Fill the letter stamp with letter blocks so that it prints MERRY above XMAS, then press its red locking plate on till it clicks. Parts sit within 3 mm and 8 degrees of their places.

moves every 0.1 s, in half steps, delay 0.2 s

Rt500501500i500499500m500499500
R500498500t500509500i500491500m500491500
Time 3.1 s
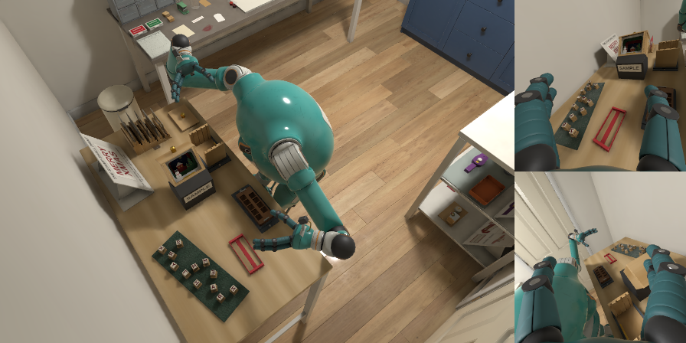C557 R437723488528510404408532476126t500425646i512574647m488574647e401784572 L500754366407515533536535586126t500575645i512426647m488426647e564811381

R500496500t500512500i500488500m500488500
R500496500t500511500i500489500m500489500
Rt500508499i500490499m500490499
R500498500t500507500i500489500m500489500
Rt500506500i500489500m500489500
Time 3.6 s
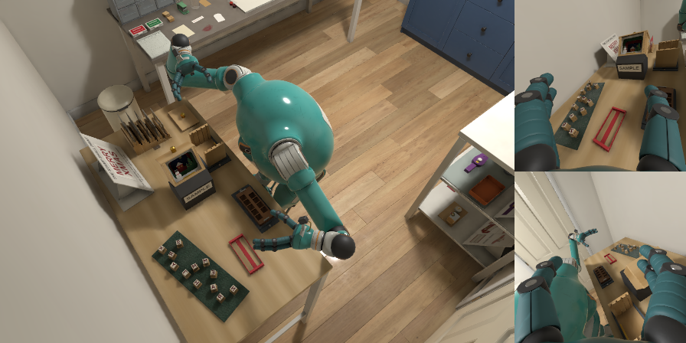C557 R437723488528510404408532476109t500436646i512562647m488562647e401783572 L500754366407515533536535586126t500575645i512426647m488426647e564811381

Rt500506500i500488500m500488500
Rt500507500i500489500m500489500
Rt500507500i500489500m500489500
Rt500508500i500488500m500488500
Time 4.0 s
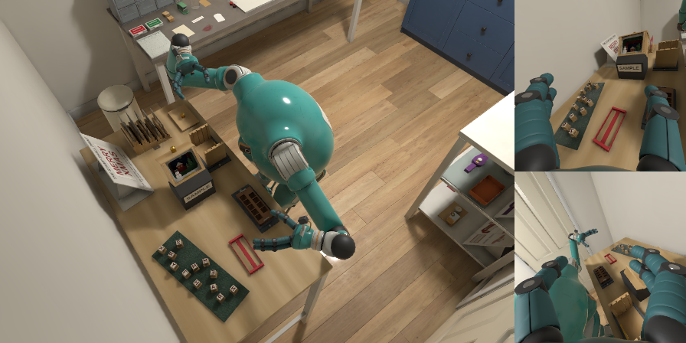C557 R437723488528510404408532476089t500444646i512550647m488550647e401783572 L500754366407515533536535586126t500575645i512426647m488426647e564811381

Rt500509500i500488500m500488500
Rt500509500i500488500m500488500
Rt500509500i500488500m500488500
Rt500509500i500488500m500488500
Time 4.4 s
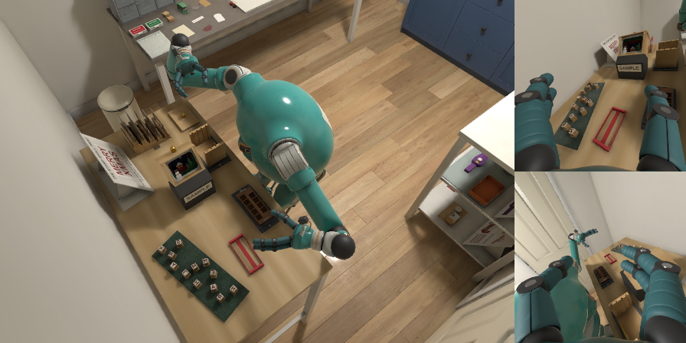C557 R437723488528510404408532476067t500452646i512537647m488537647e401783572 L500754366407515533536535586126t500575645i512426647m488426647e564811381

Rt500512500i500494500m500494500
Rt500512500i500495500m500495500
Rt500512500
Rt500504499i500495499m500495499
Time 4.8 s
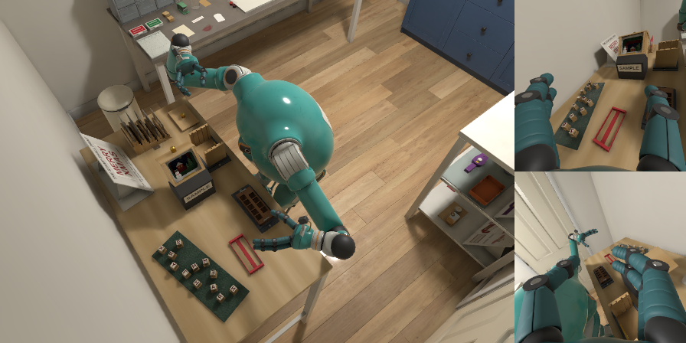C557 R437723488528510404408532476043t500463646i512524647m488524647e401783572 L500754366407515533536535586126t500575645i512426647m488426647e564811381

Rt500513496i500489497m500489497 L504502502502500500500
Rt500504499i500498499m500498499 L516506508504500500500e514506516
Rt500512497i500494498m500494498 L530512514508498502500e526508534
Rt500498502i500506502m500506502 L544514522512498502500e538512550
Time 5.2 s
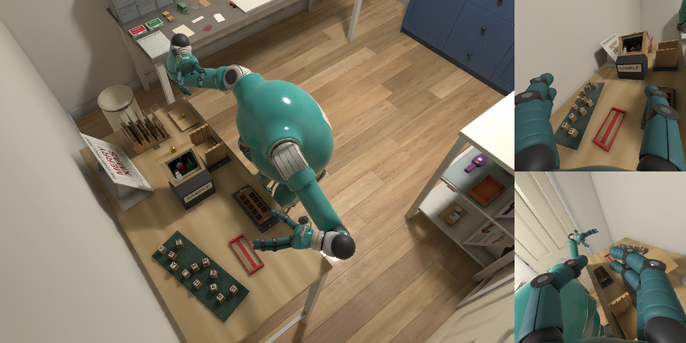C557 R437723488528510404408532476028t500474645i512519646m488519646e401783572 L500755366407514534537534586126t500575645i512426647m488426647e564811382

Ri500505501m500505501 L558514530516496502500e548510566
L570512540518494502500e556508584
L578508552520492504500e562500600
L584500562520490504500e564492614
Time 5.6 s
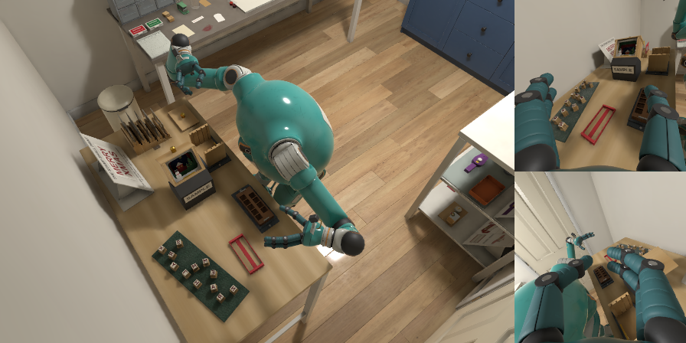C557 R437723488528510404408532476022t500479645i512519646m488519646e401783572 L509757371406510533534527590126t500575645i512426647m488426647e572814392

L586488570518488502500e561480626
L580476578516486502500e555464632
L570466586514484500500e545454638
L558456590512482498500e533444638
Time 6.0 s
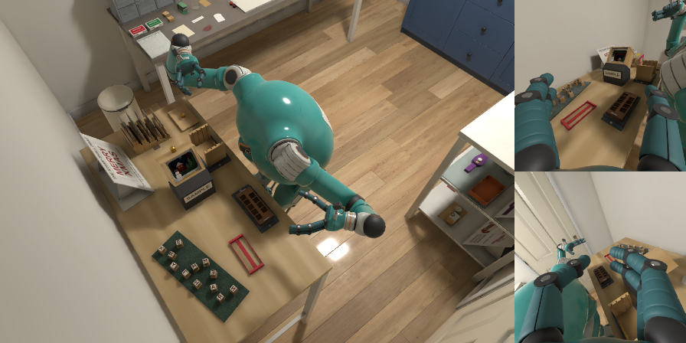C557 R437723488528510404408532476027t500477646i512522646m488522646e400783572 L527757384403504525526514596126t500575645i512426647m488426647e587812417

L544448590510482498500e519438634
L528446588508482496500e505438626
L514446582504484496500e494440612
L502450570502486496500e488440594
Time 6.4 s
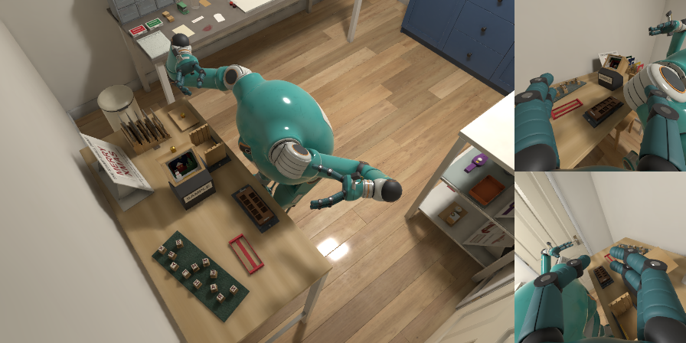C557 R437723488528510404408532476027t500477646i512522646m488522646e401783572 L541748403401503511511504599126t500575645i512426647m488426647e595799448

L492456558502488494500e484450580
L488464548502490496500e484460560
L490474534502494498500e484470544
L492486520500496498500
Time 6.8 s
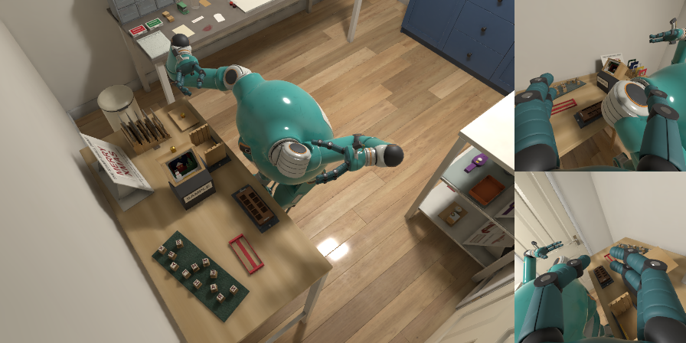C557 R437723488528510404408532476027t500477646i512522646m488522646e401783572 L542737418400508499499502600126t500575645i512426647m488426647e592786470

hold
L500498500
hold
hold
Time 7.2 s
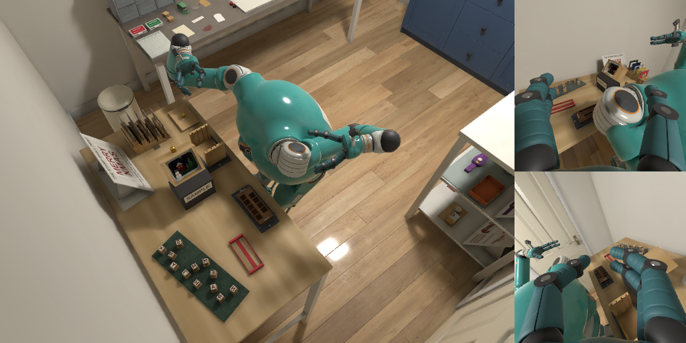C557 R437723488528510404408532476027t500477646i512522646m488522646e401783572 L540733423401510495495501600126t500575645i512426647m488426647e590782477

hold
R498498500
R494494496496502502500
R486484490492504506500
R478474484490506512500
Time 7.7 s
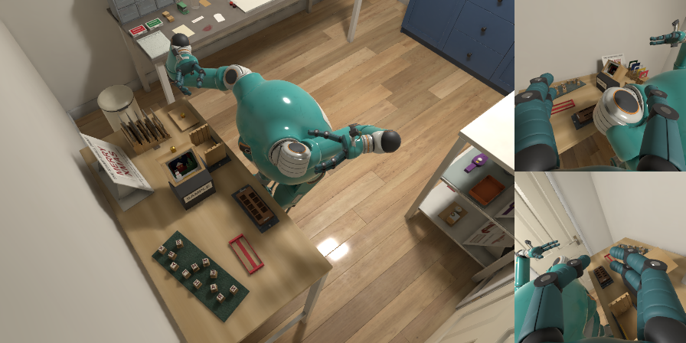C557 R436722488528509404408531477027t500477646i512522646m488522646e401783572 L540733423401509495495501600126t500575645i512426647m488426647e590782477

R468464480486510516500e492480496
R460456476480514520500e494478498
R452446474478516526500e492474494
R446436472476520532500e490468490
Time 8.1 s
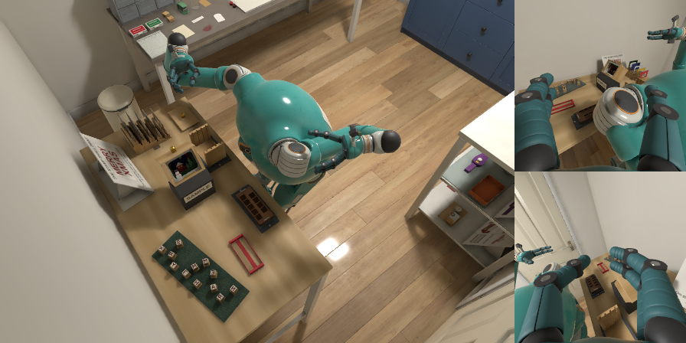C557 R430716484521503402404520480027t500477646i512522646m488522646e399781570 L540733423401509495495501600126t500575645i512426647m488426647e590782477

R438430468474524536500e490466490
R432424468472528542500e490464490
R428418472472534550500e490460490
R426412476472538556500e492456490
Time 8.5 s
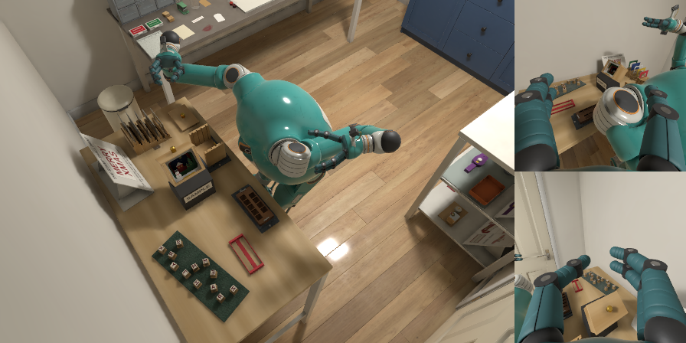C557 R417700477507488401401491494027t500477646i512522646m488522646e397774568 L540733423401509495495501600126t500575645i512426647m488426647e590782477

R426408480474544562500e494450492
R428404484476550568500e494450490
R432404490478554574500e496450488
R438402496482558580500e500446492
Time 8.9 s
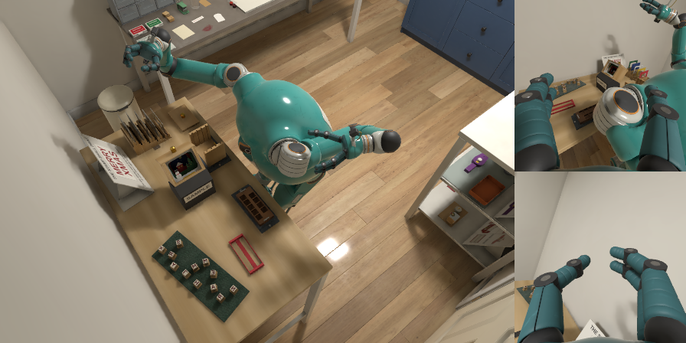C557 R400680472488467406418451528027t500477646i512522646m488522646e395763566 L540733423401509495495501600126t500575645i512426647m488426647e590782477

R446404502486562586500e502446492
R458406506490566590500e504446494
R468412506494570592500e506446494
R480418508498574594500e508448494
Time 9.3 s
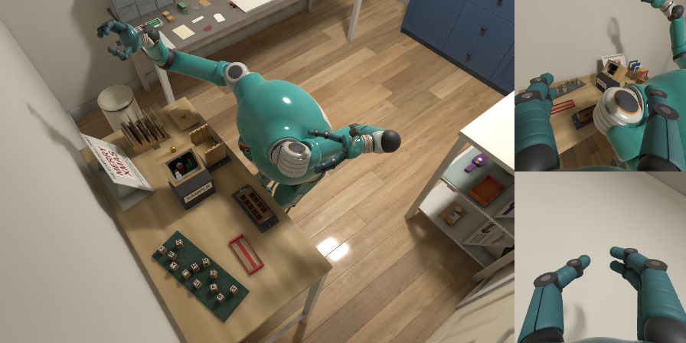C557 R387658472477445420481422559027t500477646i512522646m488522646e395751564 L540733423401509495495501600126t500575645i512426647m488426647e590782477

R490426508504576596500e512448498 Le500498500
R494436506508576596500e514446498
R496450502512576594500e516450502
R498460500516576592500
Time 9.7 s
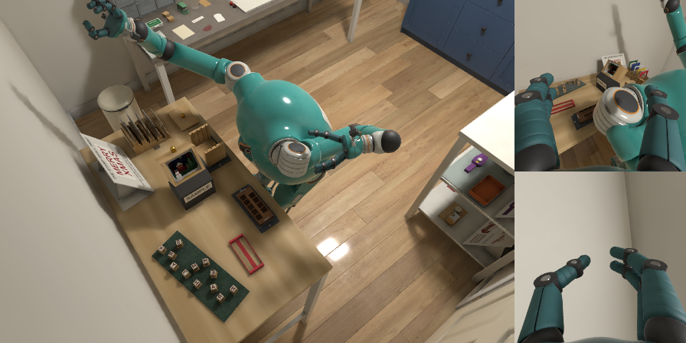C557 R384640473482430431567440544027t500477646i512522646m488522646e397738563 L540733423401509495495501600126t500575645i512426647m488426647e590782477

R498468498518576590500
R490478498522574586500
R482488498524570580500
R476494502526566574500
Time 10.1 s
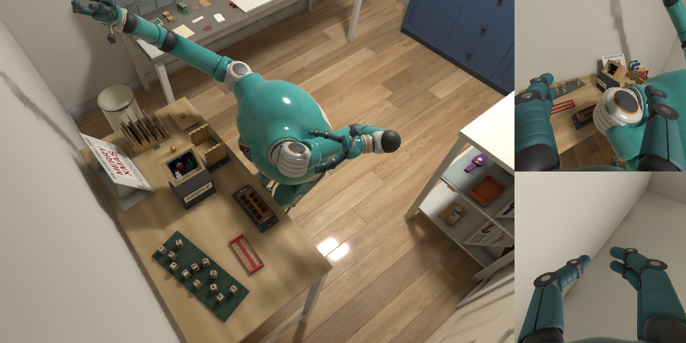C557 R383632473492430429599501487027t500477646i512522646m488522646e401728564 L540733423401509495495501600126t500575645i512426647m488426647e590782477

R470502504528564570500
R466504508528560564500
R460506512530554556500
R458508516528548548500
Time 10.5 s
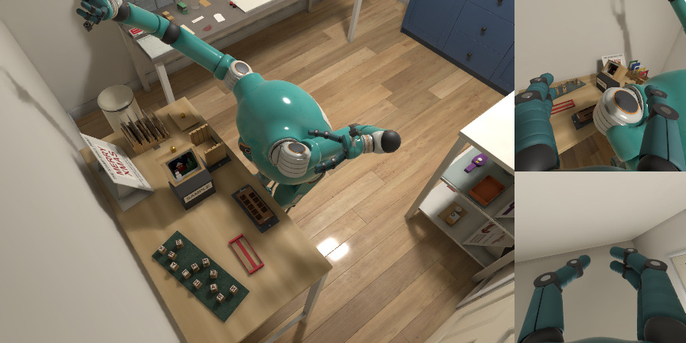C557 R377631473490442419565558451027t500477646i512522646m488522646e406720566 L540733423401509495495501600126t500575645i512426647m488426647e590782477

R458508518526542542500
R460508518524538534500
R468506520520532528500
R474506518516524522500
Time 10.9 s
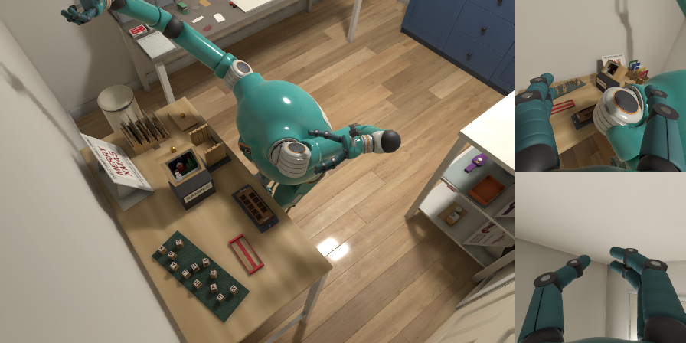C557 R368633476480454413521584451027t500477646i512522646m488522646e409715568 L540733423401509495495501600126t500575645i512426647m488426647e590782477

R478506514512518514500
R488502508508510508500
R496500504504504504500
R498500500
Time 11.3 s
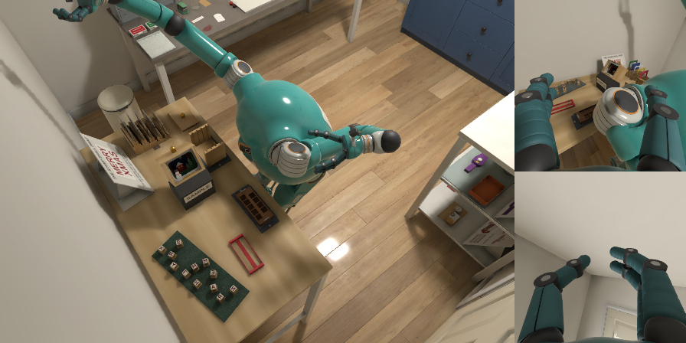C557 R362634480471460413499591459027t500477646i512522646m488522646e411713569 L540733423401509495495501600126t500575645i512426647m488426647e590782477

hold
hold
hold
Le504510488
Le508526474
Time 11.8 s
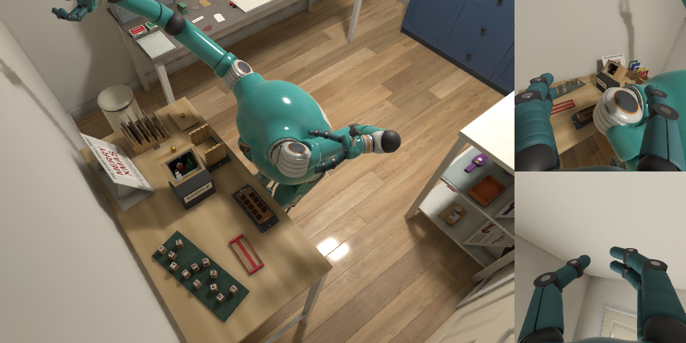C557 R361634480471461413498592460027t500477646i512522646m488522646e412713569 L540733423401509495495501600126t500575645i512426647m488426647e590782477

Le512534458
Le512536454
hold
hold
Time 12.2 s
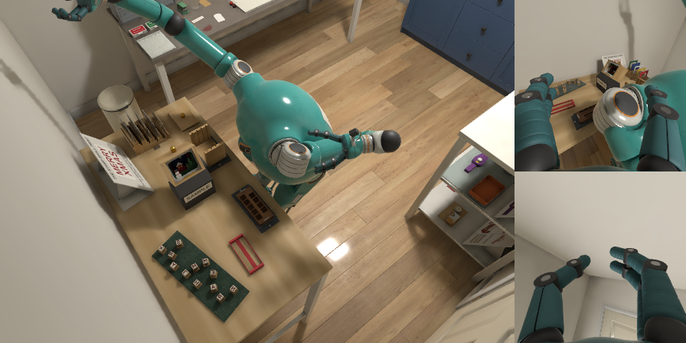C557 R362634480471461413498592460027t500477646i512522646m488522646e412713569 L540733423401509495495501600126t500575645i512426647m488426647e592787471

hold
R500500500
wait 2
B499502500
B498504500
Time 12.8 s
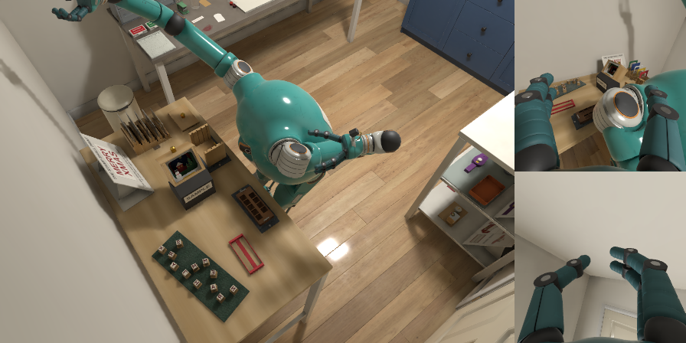C557 R362635480471461413498592460027t500477646i512522646m488522646e412713569 L540733423401509495495501600126t500575645i512426647m488426647e592789468

B496508499
B493512499
B491515499
B490518499
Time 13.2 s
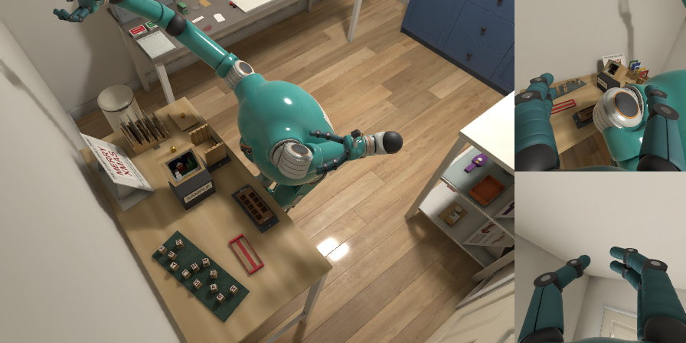C557 R363635479471461413498592460027t500477646i512522646m488522646e413713568 L542733422401510495495501600126t500575645i512426647m488426647e594789467

B489520499
B487523499
B485526498
B484529498
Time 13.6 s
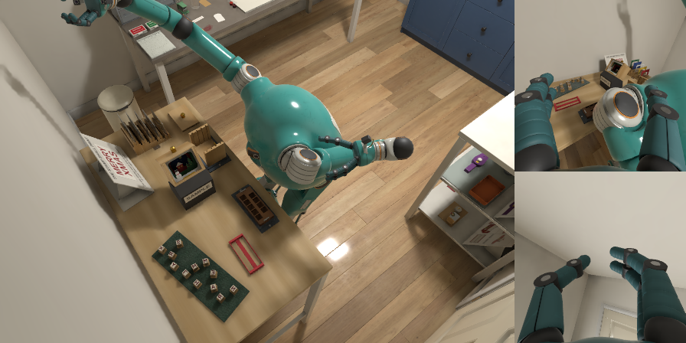C557 R371635473470461413498592460027t500477646i512522646m488522646e420713563 L549733415401509495496501600126t500575645i512426647m488426647e601789461

B483531498
B482533498
B481534498
B480536498
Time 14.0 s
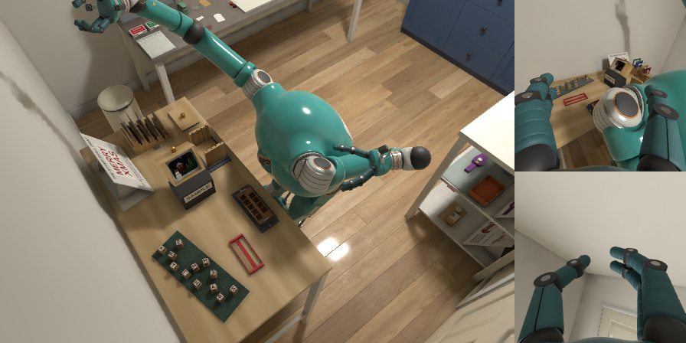C557 R383635464470461413498592460027t500477646i512522646m488522646e432713554 L561733405401509496496501600126t500575645i512426647m488426647e612789451

B480537498
B479538497
B479538497
L500500502 B479538498
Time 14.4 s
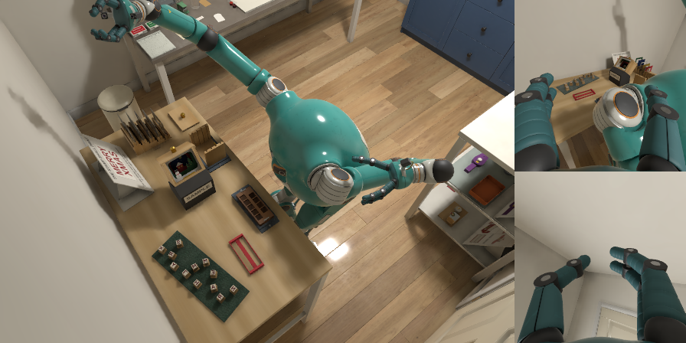C557 R397634453469461413497592460027t500477646i512522646m488522646e446713543 L574733393400509497497501600126t500575645i512426647m488426647e625789439

B479538498
B479537497
B479537497
B480536498
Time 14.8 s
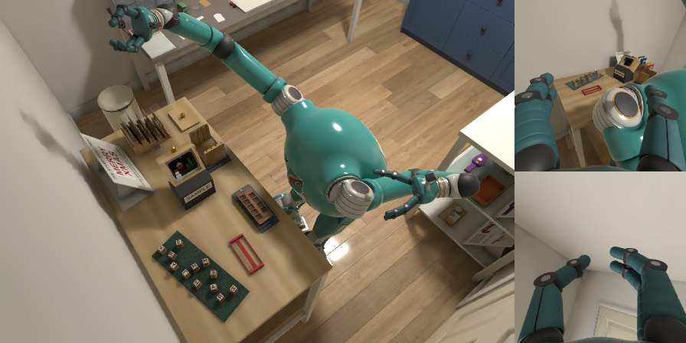C557 R411635442469461413497592460027t500477646i512522646m488522646e462713531 L588733381400509498498501600126t500575645i512426647m488426647e640789426

B481534498
B482533498
B483531498
B484528498
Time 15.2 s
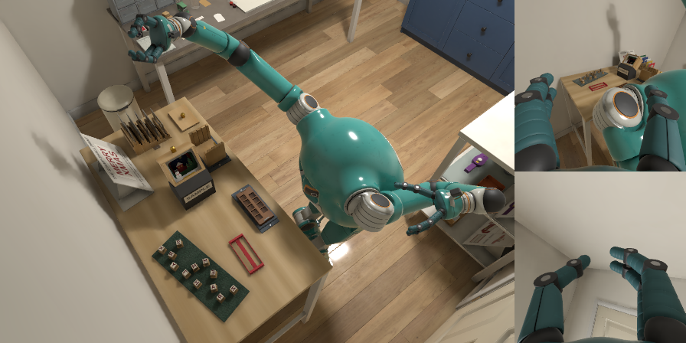C557 R425635431468461414497592460027t500477646i512522646m488522646e476713520 L602733369400509498498501600126t500575645i512426647m488426647e654789414

B485526498
B487524499
B489521499
B490518499
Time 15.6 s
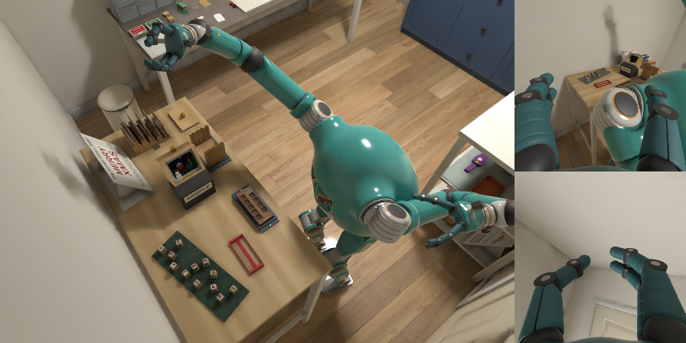C557 R436634423467461414497592460027t500477646i512522646m488522646e488713511 L612733359400509499499501600126t500575645i512426647m488426647e665789403

B492514499
B493511499
B495508499
B497505500
